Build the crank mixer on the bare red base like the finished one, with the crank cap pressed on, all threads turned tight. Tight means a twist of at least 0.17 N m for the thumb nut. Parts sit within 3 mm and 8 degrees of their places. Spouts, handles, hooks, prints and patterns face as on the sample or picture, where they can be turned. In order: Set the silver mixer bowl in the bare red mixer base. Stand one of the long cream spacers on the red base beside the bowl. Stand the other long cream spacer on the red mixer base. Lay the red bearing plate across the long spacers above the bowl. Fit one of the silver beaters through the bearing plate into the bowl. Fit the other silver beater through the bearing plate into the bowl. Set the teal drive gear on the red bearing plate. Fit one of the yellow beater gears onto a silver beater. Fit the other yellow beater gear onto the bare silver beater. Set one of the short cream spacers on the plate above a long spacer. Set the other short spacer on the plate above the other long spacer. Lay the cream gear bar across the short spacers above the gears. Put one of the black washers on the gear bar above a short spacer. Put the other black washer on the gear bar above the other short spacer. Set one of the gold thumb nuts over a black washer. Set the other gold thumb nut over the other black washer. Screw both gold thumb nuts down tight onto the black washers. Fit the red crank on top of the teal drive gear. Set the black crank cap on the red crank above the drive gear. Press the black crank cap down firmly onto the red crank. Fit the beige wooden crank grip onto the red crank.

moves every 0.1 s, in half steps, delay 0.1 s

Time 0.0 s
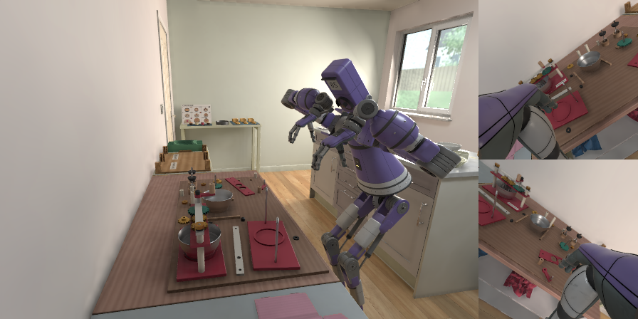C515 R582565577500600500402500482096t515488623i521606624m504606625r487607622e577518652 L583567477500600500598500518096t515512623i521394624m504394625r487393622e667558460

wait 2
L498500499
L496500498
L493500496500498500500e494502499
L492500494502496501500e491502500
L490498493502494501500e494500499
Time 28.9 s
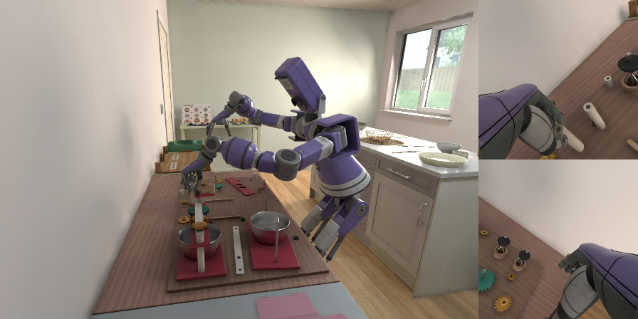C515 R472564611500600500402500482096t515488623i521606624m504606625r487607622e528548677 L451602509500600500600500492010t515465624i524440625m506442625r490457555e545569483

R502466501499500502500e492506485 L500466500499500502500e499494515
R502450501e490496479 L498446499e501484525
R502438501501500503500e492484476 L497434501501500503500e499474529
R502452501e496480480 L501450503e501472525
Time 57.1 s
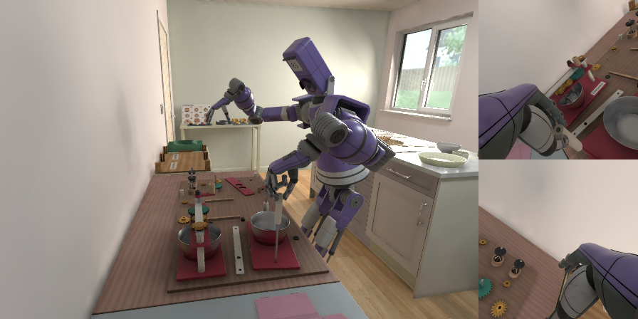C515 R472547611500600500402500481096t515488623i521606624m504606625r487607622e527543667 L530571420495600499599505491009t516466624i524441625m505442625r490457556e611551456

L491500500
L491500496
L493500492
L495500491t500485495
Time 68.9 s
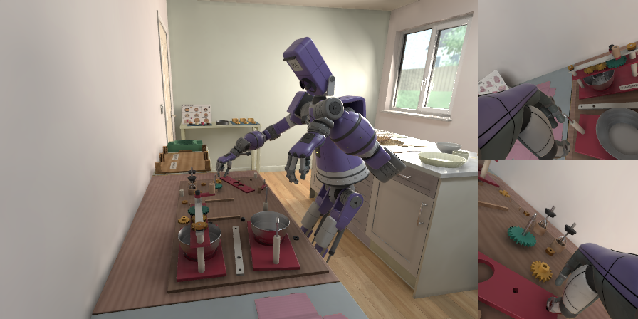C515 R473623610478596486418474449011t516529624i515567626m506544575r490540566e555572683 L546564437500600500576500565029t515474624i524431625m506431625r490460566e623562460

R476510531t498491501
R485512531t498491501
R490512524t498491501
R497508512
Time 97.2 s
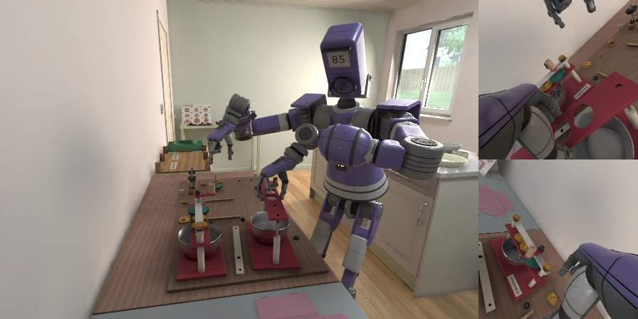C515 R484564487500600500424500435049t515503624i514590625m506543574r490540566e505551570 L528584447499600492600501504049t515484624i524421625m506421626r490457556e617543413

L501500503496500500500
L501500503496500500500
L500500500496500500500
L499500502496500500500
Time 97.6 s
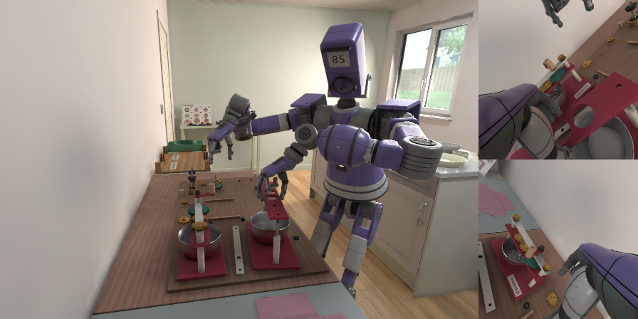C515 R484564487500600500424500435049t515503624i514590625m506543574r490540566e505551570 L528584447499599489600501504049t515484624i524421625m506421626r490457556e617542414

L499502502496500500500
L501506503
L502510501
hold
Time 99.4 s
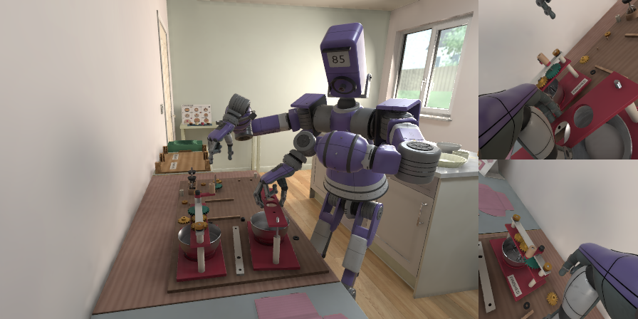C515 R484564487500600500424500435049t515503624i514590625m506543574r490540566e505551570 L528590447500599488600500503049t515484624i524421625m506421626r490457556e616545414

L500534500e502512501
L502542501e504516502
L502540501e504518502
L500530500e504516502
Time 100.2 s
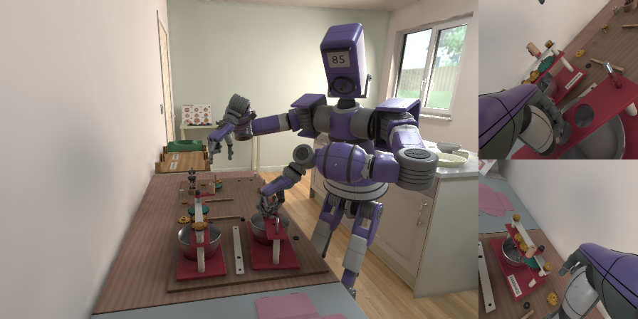C515 R484564487500600500424500435049t515503624i514590625m506543574r490540566e505551570 L528601447500599488600500503000t517450615i522441622m506441620r490457556e617550415

Lt499511506i502497502m500498503
L500504500500500500500t499501502i501500501r500501507
L500506500t500499502i500502501m500502502
Lt500498501i500502501m500502501
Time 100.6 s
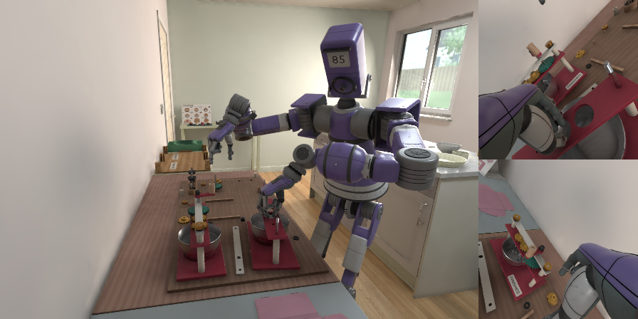C515 R484564487500600500424500435049t515503624i514590625m506543574r490540566e505551570 L528600447499599487600501503007t515462624i523440624m506440624r490460566e617550415

L500500500t500497500i500503500m501503501
Lt500496500i500505500m501503501
Lm500503501
Li500504500m500505500
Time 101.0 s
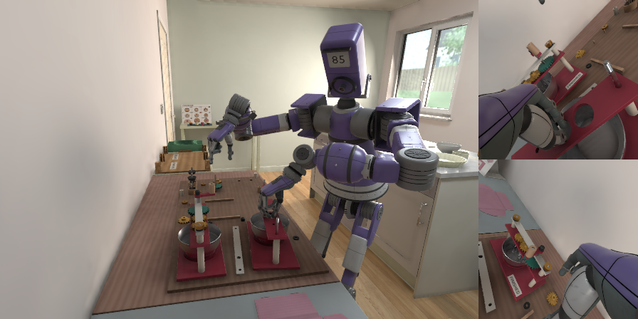C515 R484564487500600500424500435049t515503624i514590625m506543574r490540566e505551570 L528601447500599487600501503000t515459624i524444625m507445625r490460566e617550415

Lt500498499i500503500m500502499
Lt501485494i499507497m499507496r500500498
R490506515500506500500t501506500i501494500 L500488500t503471486i497513494m498513493r500500497
R478512536500514500500t500511500i500489500 L500470500i497513494m499513493r500500497
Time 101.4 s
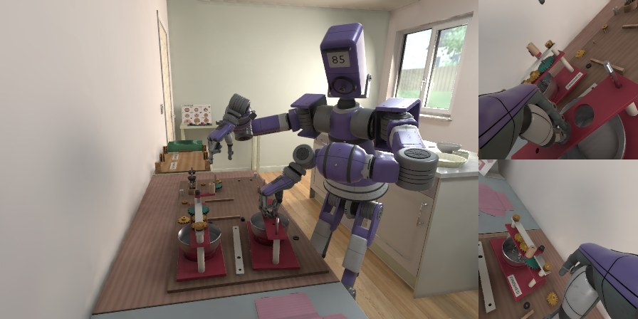C515 R484564487500600500424500435049t515503624i514590625m506543574r490540566e505551570 L528601447500599487600501503000t515456624i524448625m506448625r490460566e617550415

R463518562500524500500t500511500i500489500 L500454500t503483492i498508496m502507496r500500497
R454524580500530500500t500510500i500488500 L500446500t502498500i498503499m503498501r500500497
R446526592500534500500t500509500i500488500 L508440484502492501500t500511504i500497501m502493504r500500497
R447528590500534500500t500509500i500487500 L522440460502484501500t498511503i500498501r500500497
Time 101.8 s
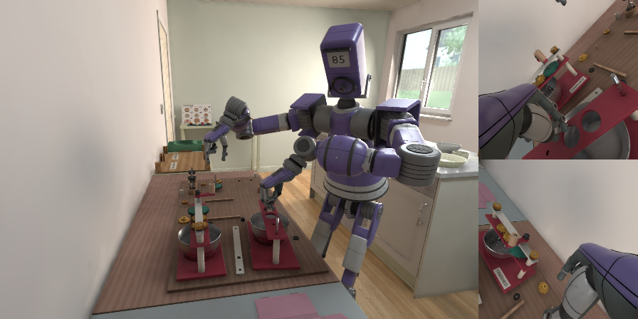C515 R475568500500600500414500450028t515516625i515575626m506543574r490540566e508551583 L528591447499599487600501504000t516443619i524449625m505456620r490460561e617545413

R447526590500534500500t500509500i500494500 L538446436504474502500t497511503i500499501r500499498e550468480
R446528592502536501500t500500499i500497499 L548450421506466501500t497511503i500499502
R446526592502536501500t501512497i502485496m500500499r500500499 L551456414508462502500i501498502m500492505r500499501
R444528591500536500500t500503500i500498500m500500501r500500501 L550456411508462502500t496510502i501498501m500491505
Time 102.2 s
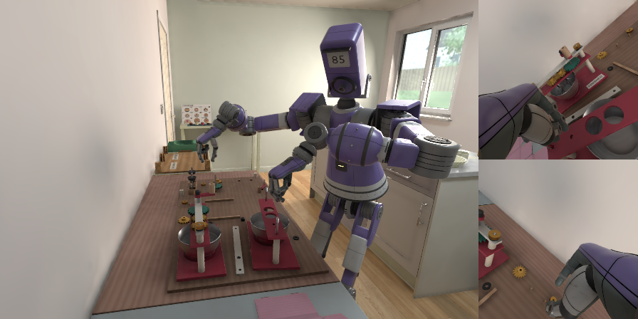C515 R464574519500600500404500472015t515524624i515566625m506543574r490540566e513548595 L536580434500600491597502523000t516445618i525448626m505458619r490459559e629540410

R444528591500534500500r500500501 L550458411506464501500t496510502
R446528592502534501500t500500501i500502501m500500501 L550456411506464501500i501497500m500490506
R445526593502536501500t502516495i503484494m500500498r500500498 L552456412506462501500t496509502r500500501e554476495
R444526591499536502500t500501500i500502500m500501500r500500499 L552456412505462503500t495509502i502496501m499489507e550476498
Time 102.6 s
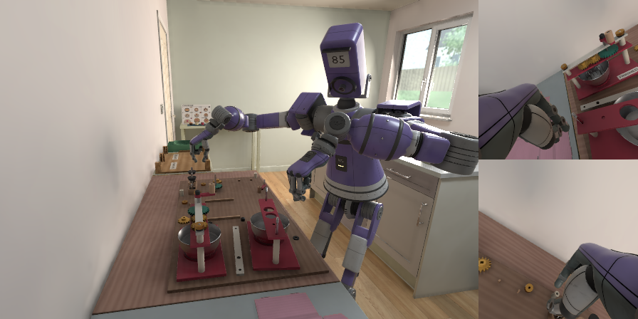C515 R453580537500600500400500497008t515529624i516561625m506543574r490540566e517545603 L546571416500600496588501548000t516447618i526449626m505459618r490458560e641536408

R449532586500534500500 L543464425504468502500e540480500
R455538578502532501500m500500501r500500501 L534474445504478500500i502495501
R467542553502522501500 L517486470503488499500t495508502
R481544529 L507494486i502494501
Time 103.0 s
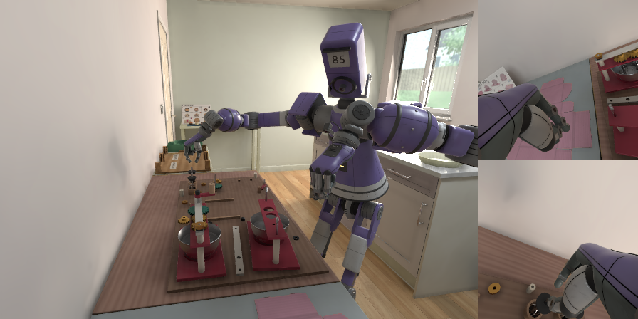C515 R443586554500600500402500520009t515529624i516564625m506544575r490540566e518544606 L555564403500600500577500564000t516448617i526450626m505460618r490458561e647533408

R494532508 Lt494508501i503494501
R499516502 Lm498488508
hold
hold
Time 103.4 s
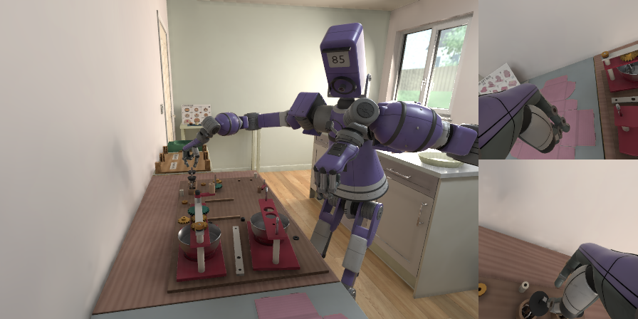C515 R441592556500600500402500522010t515529624i516564625m506544574r490540566e518545606 L555564402500600500576500565000t516449617i526450626m505461618r490458561e647533408

R501520498 Lt494507502
R501538498 Lm498486509
R503544499e500504500
R501536498
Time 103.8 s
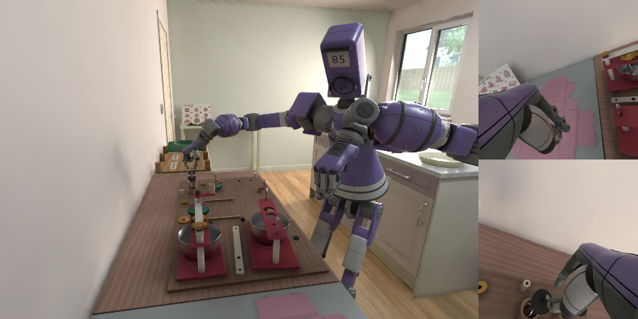C515 R442597556500600500402500522010t515529624i516564625m506544574r490540566e519546606 L555564402500600500576500565000t516450617i526450626m505461618r490458561e647533408

R501530498 Lt494507502m497486509
R500526500
R500516500
hold
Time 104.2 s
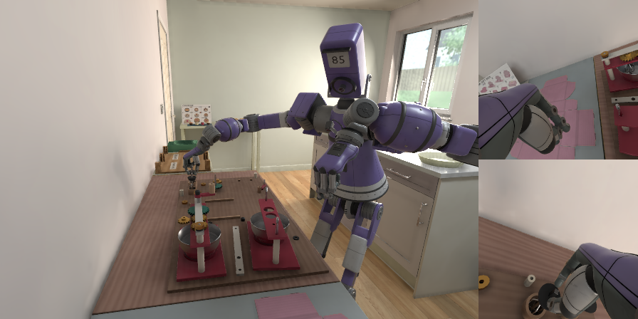C515 R442603556500600500402500522010t515529624i516564625m506544574r490540566e519547605 L555564402500600500576500565000t516450616i526450626m505461618r490458561e647533408

hold
Rt500503500i500499500
Rt500505500i500497500
hold
Rt500504500i500496500 Li502494501
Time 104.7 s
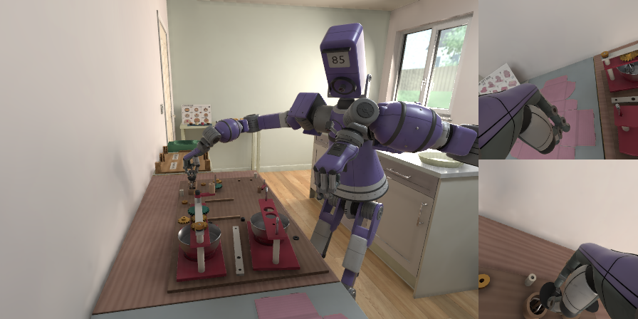C515 R442603556500600500402500522005t515532624i516562625m506544574r490540566e519547605 L555564402500600500576500565000t516450616i527450626m505461619r490458561e647533408

Rt500504500i500496500
Rt500504500i500496500
Rt500504500i500496500
Rt500504500i501496500
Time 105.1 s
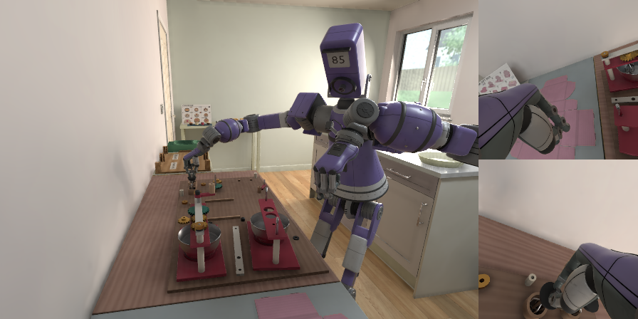C515 R442603556500600500402500522000t515537624i516558625m506544574r490540566e519547605 L555564402500600500576500565000t516450616i526450626m505461619r490458561e647533408

Rt500502499i500498499
Rt501508497i502492497m500500498r500500498 Lm496486508
Rt501514494i502486494m500500497r500500497
Rt502516494i503485494m500500497r500500497
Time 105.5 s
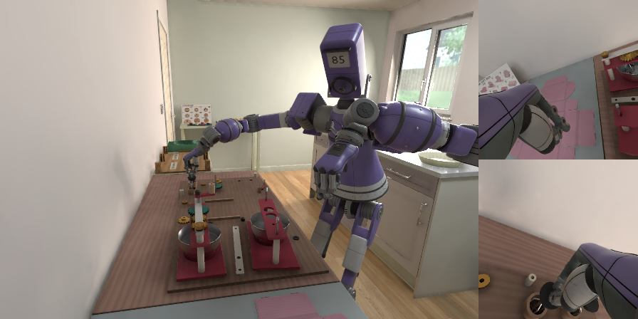C515 R442603556500600500402500522000t515538624i516557625m506544574r490540566e519547605 L555564402500600500576500565000t516450616i526450626m505461619r490458561e647533408

Rm500500497r500500497 Lt495508502
Rm500500497r500500497
Ri501485494m500500497r500500497 Li502494501
Rm500500497r500501497 Lm499497502
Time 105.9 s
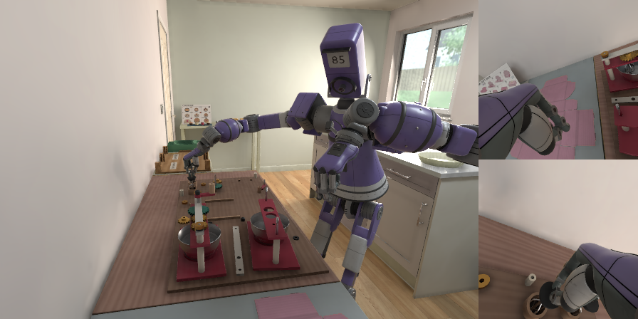C515 R442603556500600500402500522000t515539624i518556625m507544569r490541561e519547605 L555564402500600500576500565000t513454618i527449626m501449626r490458561e647533408

Lt500494500i500499500m501503499
R500496500m500500497r500501497 Lt501509503i500499500m502502500r500501506
R500480500 Lt501509504m503501500
R500458500m500500497r500501498 Lt501508503i500497501r500501504
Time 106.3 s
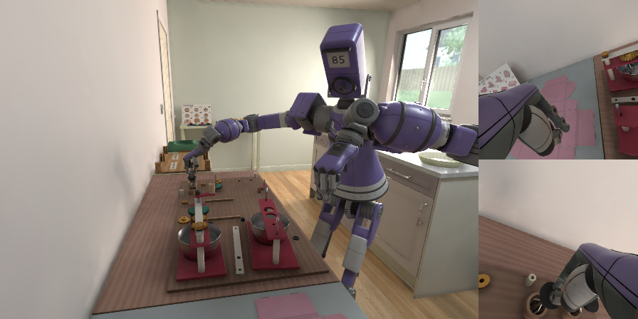C515 R442603556500600500402500522000t515539624i516556625m507544566r490542557e519547605 L555564402500600500576500565000t512459620i525451625m502449627r490459564e647533408

R500444500 Lt501503502i500497501
R501438498
R510440489500494500500m500501499r500501500 Lt501500501m501500499
R520440477500484500500 Lt501499501i500501500
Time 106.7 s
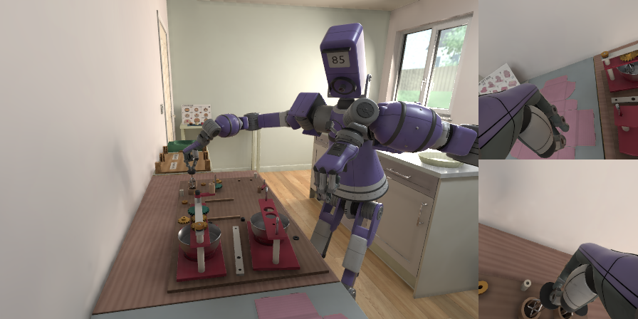C515 R442591556500600500402500522000t515539624i516556625m507544564r490543556e518544606 L555564402500600500576500565001t512465623i525448626m504449626r490460566e647533408

R539456457500474500500 Lt501498501i499501500
R551472441500464500500 Lt501498501m501500500
R558484433500460500500 Lt501497500
R558486433498460499500 Lt502496501
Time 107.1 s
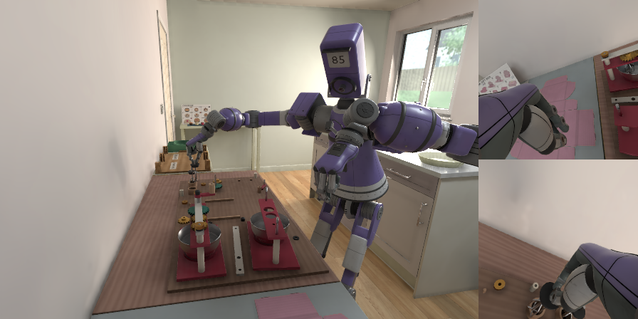C515 R450583546499600500400499502000t515539624i516556625m507545563r490543556e519542608 L555564402500600500576500565000t514463624i524450626m506449626r490460566e647533408

R560486432498460499500 Lt501495501
R559486433500460500500 Lt501495500i500499500
R559484431500458500500 Lt502488496i498505498m500506497r500500499
R559486431499458497500 Li499504498m500506497r500500497
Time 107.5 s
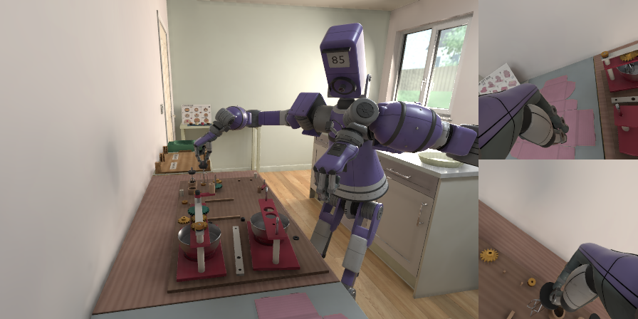C515 R463580532499600500404499473000t515539624i516556625m507545563r490543556e519542607 L555564402500600500576500565000t514459625i523451625m506449626r490460566e647533408

R558486433499458497500e488508483 Lt501494497i500501499m500503498
R558486433498460499500e487508480 Lt501498499i500499500m500501499r500500497
R558484433500460500500 Lt501498499i500498500r500499498
R560484432500458500500 Lt501496499i500499500
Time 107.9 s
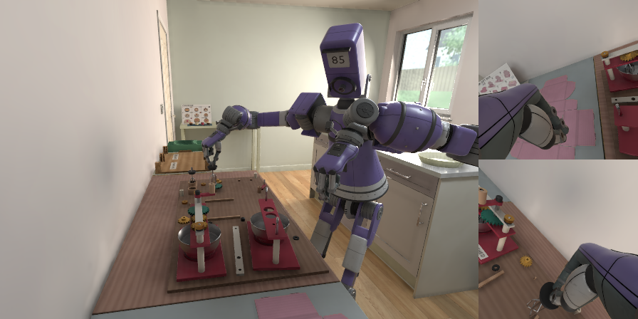C515 R473578520499600500414499450000t515539624i516556625m507545563r490543556e517544604 L555564402500600500576500565000t514460624i523453625m507450625r490460563e647533408

R557486434500460500500t504515494
R558486433498460499500 Lt501495498i501499500
R559486431498458499500 Lt501496498
R559484431500458500500
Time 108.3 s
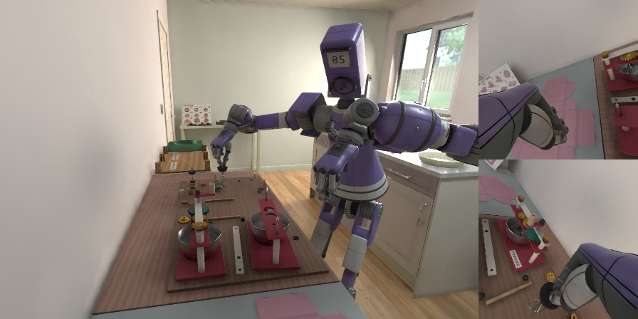C515 R487574505499600499435499424000t516539624i516556625m507545563r490543556e512550594 L555564402500600500576500565000t514460624i523453625m507450625r490459562e647533408

R558484433500460500500 Lm499502499
R558484433500460500500 Lt501495499r500500499
R559486433499460497500t501514495
R559486433498460499500
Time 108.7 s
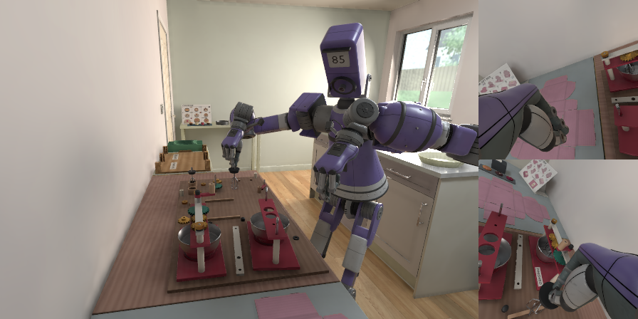C515 R497571493499600499456499410000t517539624i516556625m507545563r490543556e509553584 L555564402500600500576500565000t514460624i523453625m506451625r490459561e647533408

R560486432500458500500
R559484431500458500500
R558486433498460499500e490498426
R559486433498460499500 Lt501496498
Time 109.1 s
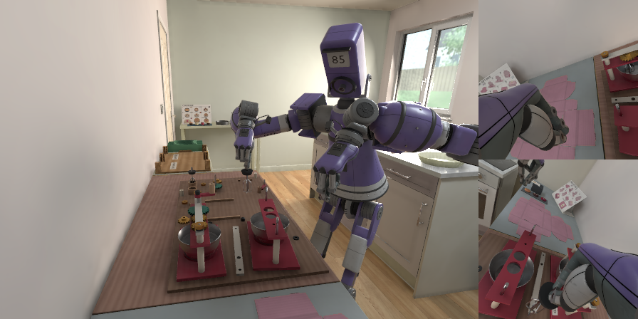C515 R511568477500600499487499401000t517539624i516556625m507545563r490543556e505555565 L555564402500600500576500565000t514460624i523453625m506451625r490459561e647533408

R560486432500460500500t500515494 Li501498500
R558486433500460500500
R548502443500466500500
R536520458498474499500
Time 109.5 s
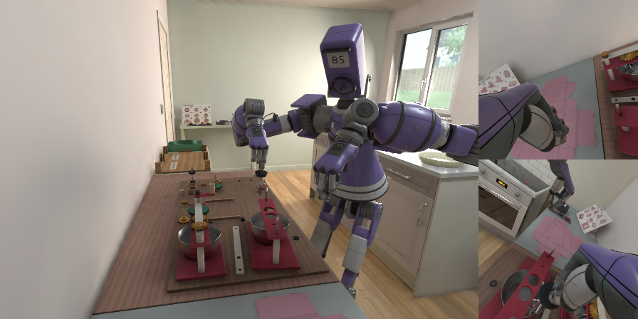C515 R523566464500600499515499401000t516539624i516556625m507545563r490543556e506554549 L555564402500600500576500565000t514460624i524453624m506451625r490459561e647533408

R520538477498484499500
R509544491
R501530498
hold
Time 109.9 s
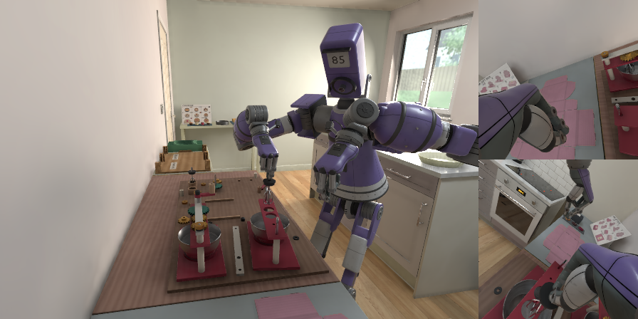C515 R527572459500600499525499403000t516539624i516556625m507545563r490543556e507558547 L555564402500600500576500565000t514460624i524453624m506451625r490459561e647533408

hold
hold
R500500500498500499500
R500500500496500498500
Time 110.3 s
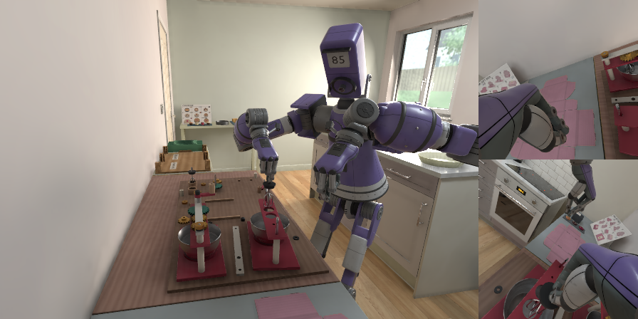C515 R527573459500600499525498403000t516539624i516556625m507545563r490543556e507559548 L555564402500600500576500565000t514460624i524453624m506451625r490459561e647533408

R501500503495500497500
R501500503495500497500
hold
hold
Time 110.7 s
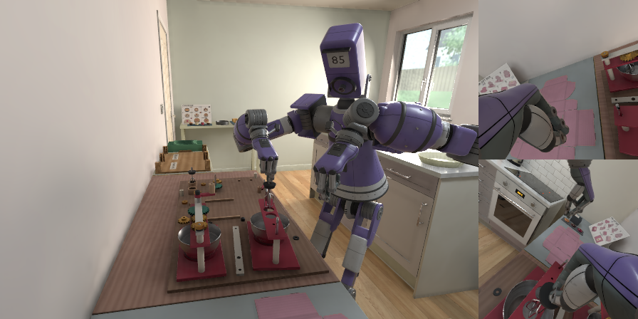C515 R527574459502600495525495403000t516539624i516556625m507545563r490543556e507560550 L555564402500600500576500565000t514460624i524453624m506451625r490459561e647533408

R499504497498502499500
R499512497
R500526500
R500538500
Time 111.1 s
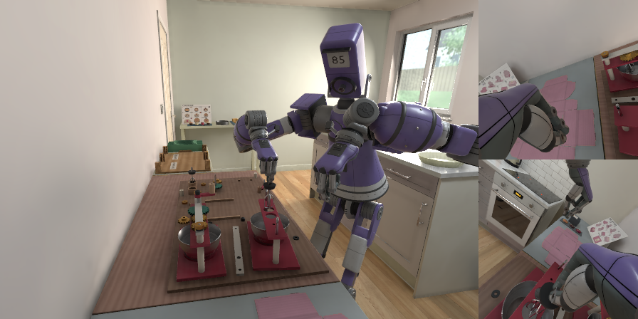C515 R527575459502600494524494403000t516539624i516556625m507545563r490543556e508561551 L555564402500600500576500565000t514460624i524453624m506451625r490459561e647533408

R500546500
R500546500t500514495i503484494
R500544500
R500546500
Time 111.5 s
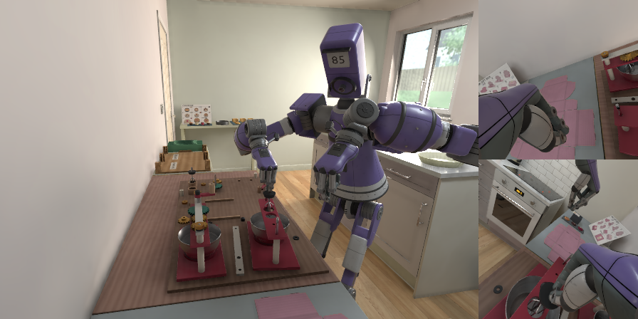C515 R527583459502600494524494403000t516539624i516556625m507545563r490543556e509565552 L555564402500600500576500565000t514460624i524453624m506451625r490459561e647533408

R500542500
R500536500
R500526500
R500520500t504515495
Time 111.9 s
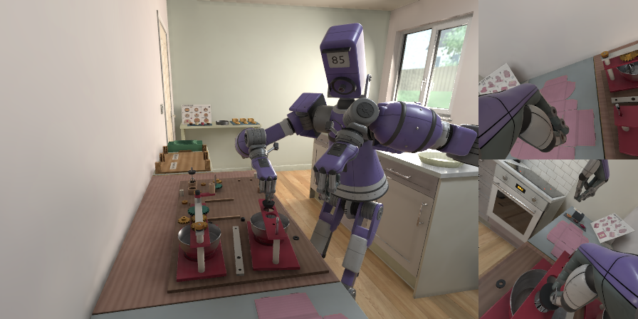C515 R527592459502600494524494403000t514539624i517556625m507545563r490543556e511569554 L555564402500600500576500565000t514460624i524453624m506451625r490459561e647533408

R500510500
hold
hold
R500500500500500496500
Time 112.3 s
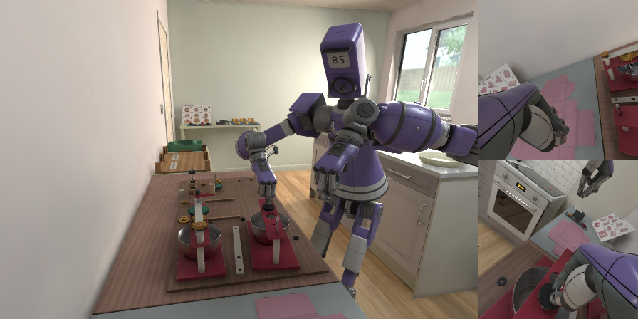C515 R527594459502600494524494403000t514539624i517556625m507545563r490543556e511570555 L555564402500600500576500565000t514460624i524453624m506451625r490459561e647533408

R500502500500502491500
R499504502500502491500
R499506502501502494500
R500508500
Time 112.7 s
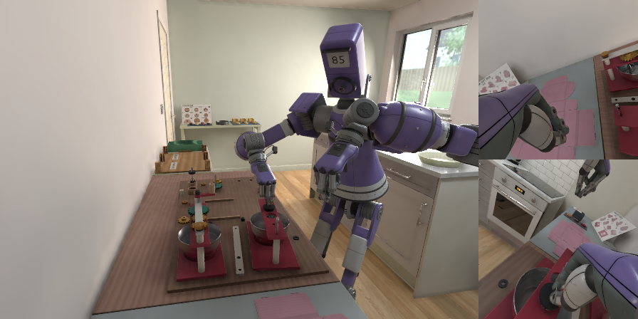C515 R527595459507600494523493403000t514539624i517556625m507545563r490543556e512571555 L555564402500600500576500565000t514460624i524453624m506451625r490459561e647533408

R500510500501500498500
R500508500
Rt505515494i502485494
hold
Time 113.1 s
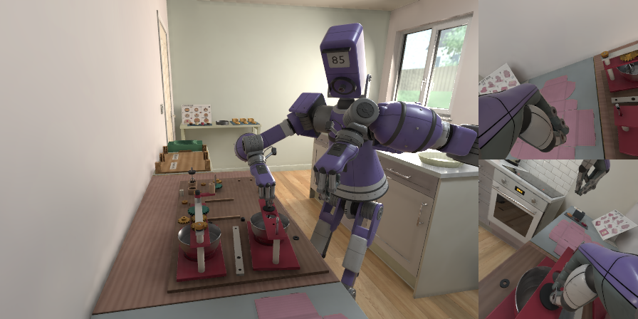C515 R527596459508599495522493403000t514539624i517556625m507545563r490543556e512571555 L555564402500600500576500565000t514460624i524453625m506451625r490459561e647533408

hold
Rt501508497i501492497
Rt498500500i500499500
Rt498499500i500501500 Li500498500
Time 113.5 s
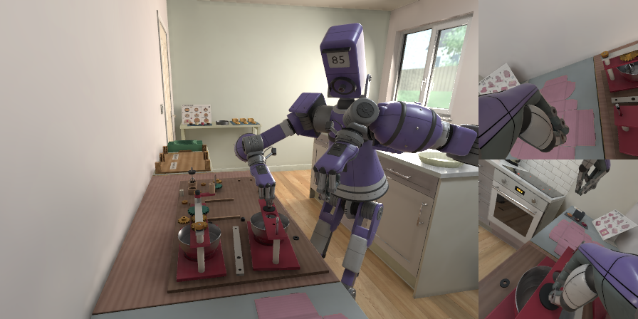C515 R527596459508600495522493403000t517538624i517556625m507545563r490543556e512571555 L555564402500600500576500565000t514460624i524453625m506451625r490459561e647533408

Rt499499500i500501500
Rt500498500i500502500
Rt500498500i500502500
Rt500493500i499506500m500498503r500498504
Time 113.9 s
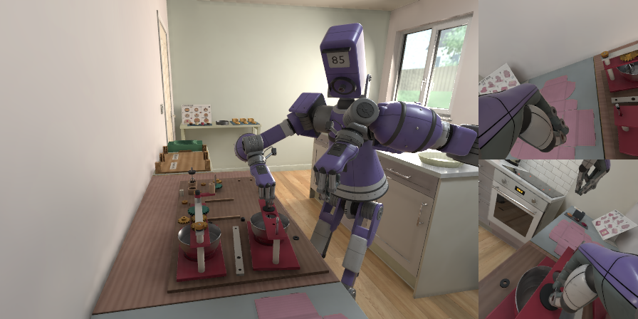C515 R527596459508600495522493403001t515536624i517558626m507545563r490543556e512571555 L555564402500600500576500565000t514460624i523453625m506451625r490459561e647533408

Rm500498505r500499505
Ri499504500m500499507r500499505
Rr500499505
Rr500499504
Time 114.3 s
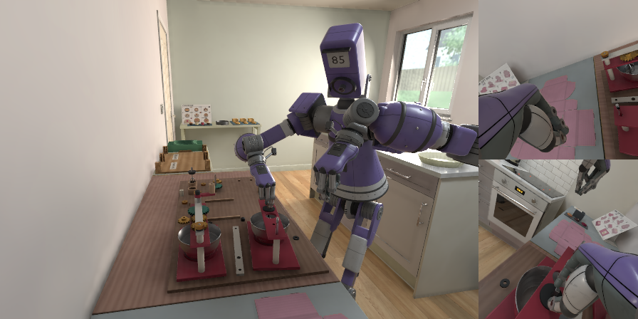C515 R527596459508600495522493403009t515530624i516564626m507543569r490542561e512571555 L555564402500600500576500565000t514460624i523453625m506451625r490459561e647533408

Rm499500502r500499503
Rm499500502r500499502
Rm500500502
Rm500500502
R500486500
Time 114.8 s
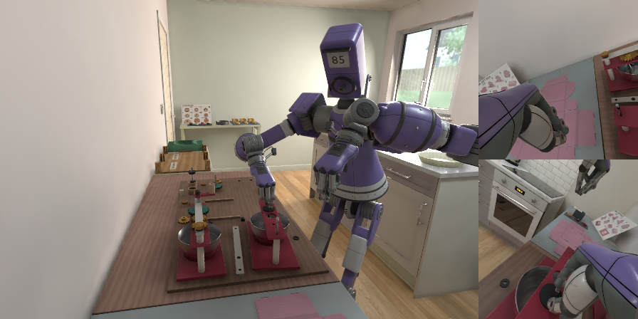C515 R527596459508600495522493403009t515529624i516564626m506543573r490540566e512571555 L555564402500600500576500565000t514460624i523453625m506451625r490459561e647533408

R500462500
R494442508500504500500m500501501
R481438524500510500500
R464454551502520501500
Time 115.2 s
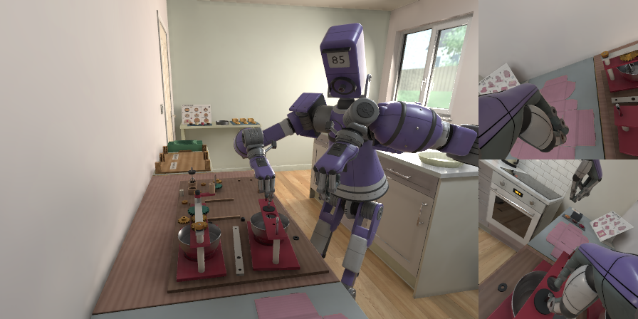C515 R526587461508600494519493402009t515529624i516564626m506543574r490540566e510567556 L555564402500600500576500565000t514460624i523453625m506451625r490459561e647533408

R445476576502530501500
R434496593503536499500e500476605
R431502595503538499500
R429500594503538499500 Lt500496499
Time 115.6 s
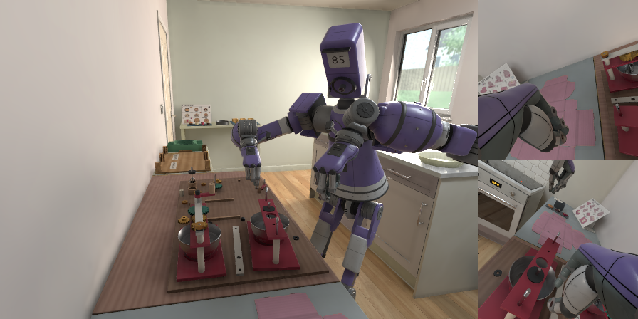C515 R513584478507600494496494400010t515529624i516564626m506544574r490540566e509562575 L555564402500600500576500565000t514460624i523453625m506451625r490459561e647533408

R431502595504538500500
R431502595504538502500
R431502595504538502500
R431502595502538501500
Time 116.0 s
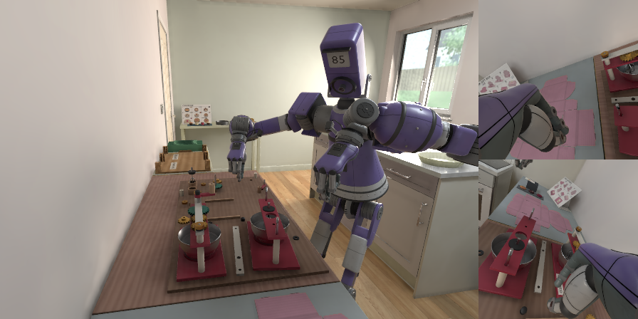C515 R499584497505600494469496405010t515529624i516564626m506544574r490540566e514554595 L555564402500600500576500565000t514461624i523453625m506451625r490459561e647533408

R429500594503538499500
R432502593504536500500
R430500593504538502500
R431502595504538502500
